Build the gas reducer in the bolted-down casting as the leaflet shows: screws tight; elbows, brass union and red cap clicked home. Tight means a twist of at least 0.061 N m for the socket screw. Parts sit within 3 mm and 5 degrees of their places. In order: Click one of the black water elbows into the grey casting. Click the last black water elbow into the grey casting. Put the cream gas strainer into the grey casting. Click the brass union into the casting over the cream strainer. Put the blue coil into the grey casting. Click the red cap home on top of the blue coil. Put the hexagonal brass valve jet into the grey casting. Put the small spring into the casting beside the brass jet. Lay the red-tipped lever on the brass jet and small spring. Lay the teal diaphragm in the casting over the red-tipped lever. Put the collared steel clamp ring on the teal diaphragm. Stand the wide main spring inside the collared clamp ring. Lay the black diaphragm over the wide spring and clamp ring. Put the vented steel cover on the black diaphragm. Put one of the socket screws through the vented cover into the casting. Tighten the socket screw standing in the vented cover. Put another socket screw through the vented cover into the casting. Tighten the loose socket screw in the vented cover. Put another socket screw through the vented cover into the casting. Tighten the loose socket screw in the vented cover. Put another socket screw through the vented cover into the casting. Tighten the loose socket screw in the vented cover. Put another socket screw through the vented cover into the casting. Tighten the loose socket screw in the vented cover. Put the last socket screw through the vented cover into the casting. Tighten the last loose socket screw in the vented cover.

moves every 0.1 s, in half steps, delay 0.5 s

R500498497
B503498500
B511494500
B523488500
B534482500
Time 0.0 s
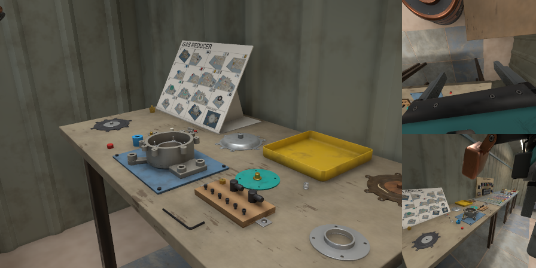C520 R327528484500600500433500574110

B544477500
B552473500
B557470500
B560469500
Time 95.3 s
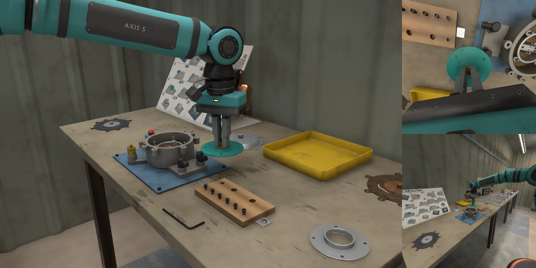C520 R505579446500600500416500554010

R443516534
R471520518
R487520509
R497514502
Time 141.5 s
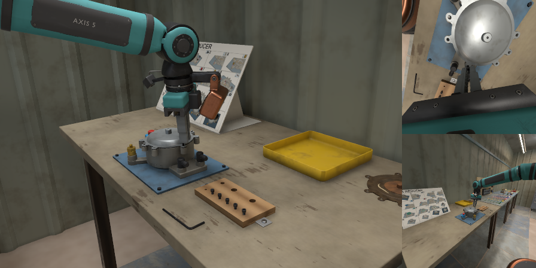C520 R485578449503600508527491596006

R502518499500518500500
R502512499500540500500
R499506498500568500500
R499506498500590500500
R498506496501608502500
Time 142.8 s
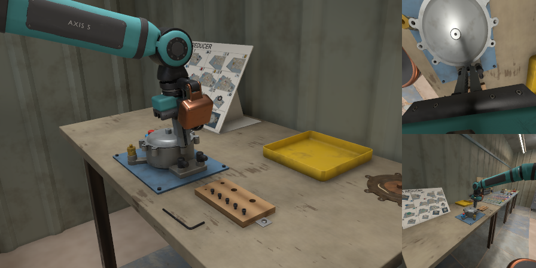C520 R485580448508600503589491544006

R502504498
R501504488503502510500
R502502480504500518500
R514502477504500518500
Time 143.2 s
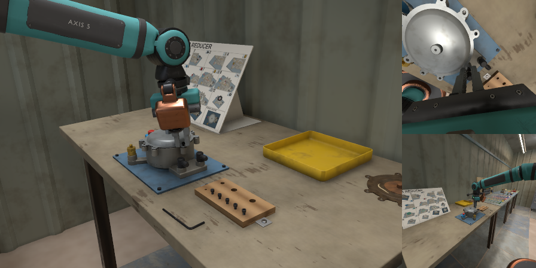C520 R484580448509600499599491495012

R527504483
R536506497
R537504510
R529504529
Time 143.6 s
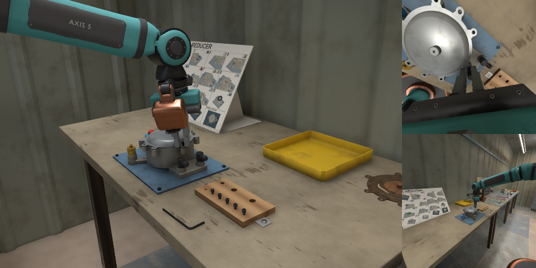C520 R484580447507600499599493490012

R518504542
R506504542
R497502526
R492504503
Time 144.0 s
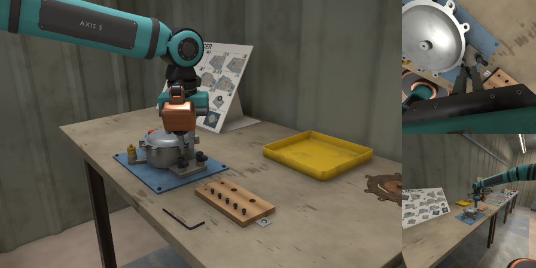C520 R487580445500600500600500490012

R492504483
R493504471
R494504462
R499504472
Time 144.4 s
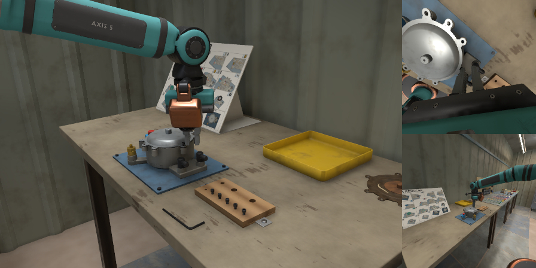C520 R490580450500600500600500490012

R505502489
R510502517
R510504537
R504504538
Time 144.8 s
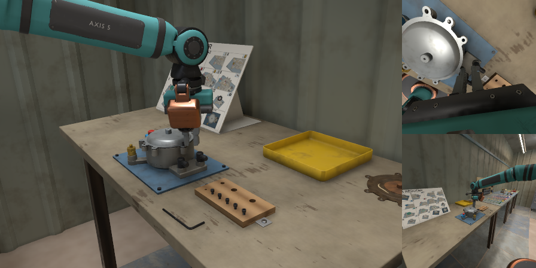C520 R489580448501600500600499490011

R496504524
R492504501
R492504483
R493504471
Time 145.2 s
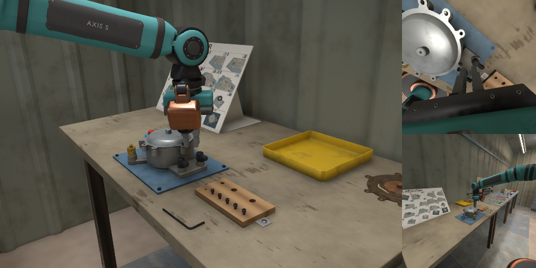C520 R489580447500600500600500490012

R494504462
R499504472
R505504489
R508502517
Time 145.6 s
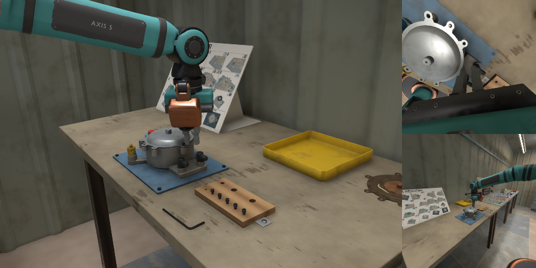C520 R489580450500600500600500490011

R509502535
R504504538
R496504524
R492504503
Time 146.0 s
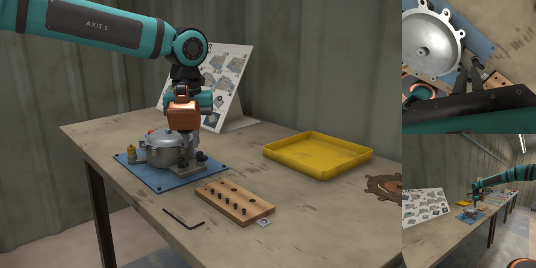C520 R489580446501600500600499490012

R492504485
R493504471
R494504460
R495504466
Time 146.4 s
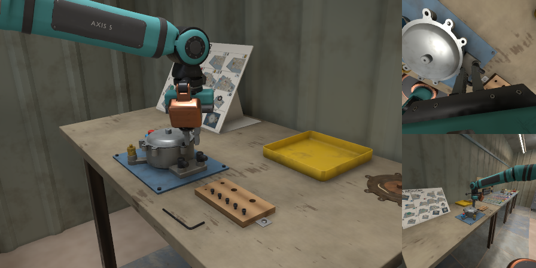C520 R489580450500600500600500490012

hold
hold
hold
hold
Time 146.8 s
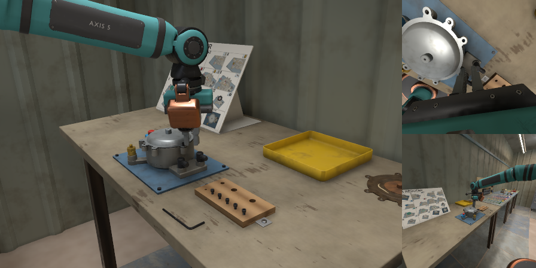C520 R489580449501600500600499490011

hold
hold
hold
hold
